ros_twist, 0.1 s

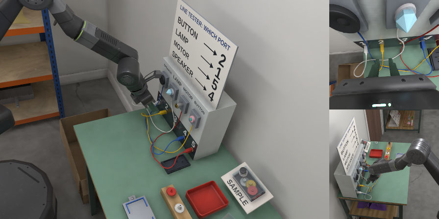R 505 -546 865, 42 -27 -87, -53 -85 1, 26. Base. Camera -249 -947 1635, 67 31 -67, 51 -85 13

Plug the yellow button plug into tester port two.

twist: {linear: {x: -0.177, y: 0.054, z: 0.066}, angular: {x: 0.00, y: 0.00, z: 0.00}}
gripper: {position: 0.066}
cmd_vel: {linear: {x: 0.000, y: 0.000}, angular: {z: 0.00}}
